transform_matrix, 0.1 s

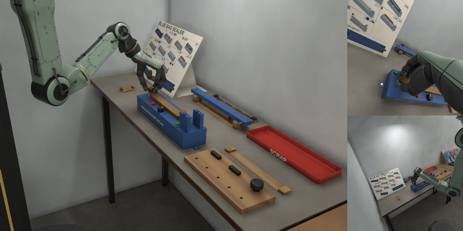R 517 83 108, 0 0 -100, 92 -39 0, 19, tips 14 37 148, 32 74 149, 8 76 150, -14 51 68. Base. Camera -224 -1154 671, 51 74 -43, 83 -56 2
matrix: 0.386 0.922 0.001 0.517 0.922 -0.386 0.002 0.083 0.002 0.000 -1.000 0.108; gripper: 0.019; thumb: 0.014 0.037 0.148; index: 0.032 0.074 0.149; middle: 0.008 0.076 0.150; ring: -0.014 0.051 0.068
base: 0.000 0.000 0.000

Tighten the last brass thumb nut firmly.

matrix: 0.385 0.923 -0.001 0.516 0.923 -0.385 0.002 0.083 0.002 -0.002 -1.000 0.108; gripper: 0.029; thumb: 0.019 0.032 0.148; index: 0.031 0.081 0.149; middle: 0.008 0.080 0.150; ring: -0.014 0.048 0.076
